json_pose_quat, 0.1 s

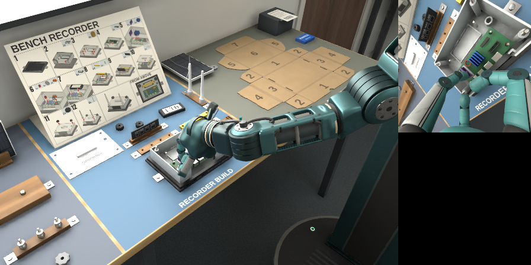R 422 -412 857, 3 -51 -86, -4 86 -51, 10, tips 0 0 152, 17 10 113, -17 10 112. Base. Camera 846 68 1486, -54 -54 -65, -71 70 1
{"arm": {"position": [0.422, -0.412, 0.857], "rotation": [0.011, -0.023, 0.963, -0.267], "gripper": 0.010, "thumb": [0.000, 0.000, 0.152], "index": [0.017, 0.010, 0.113], "middle": [-0.017, 0.010, 0.112]}, "base": [0.000, 0.000, 0.000]}

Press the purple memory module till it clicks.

{"arm": {"position": [0.418, -0.412, 0.843], "rotation": [0.007, -0.023, 0.966, -0.258], "thumb": [0.000, 0.000, 0.153]}}
